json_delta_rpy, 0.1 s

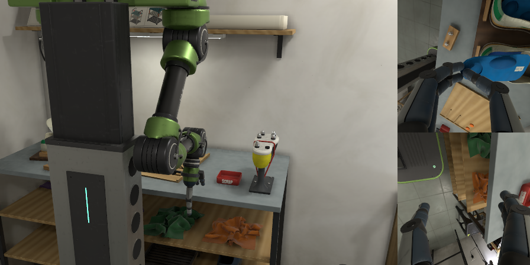R 181 -220 861, 37 0 -93, 93 0 37, 126, tips 0 -75 146, 12 74 147, -12 74 147. L 491 525 988, -28 -6 -96, 94 20 -29, 0, tips 0 7 141, 12 -8 144, -12 -8 143. Base. Camera -1051 -589 1498, 92 27 -29, 28 -96 1

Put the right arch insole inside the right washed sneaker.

{"left": {"position": {"x": 13.6, "y": 3.1, "z": -8.2}}}
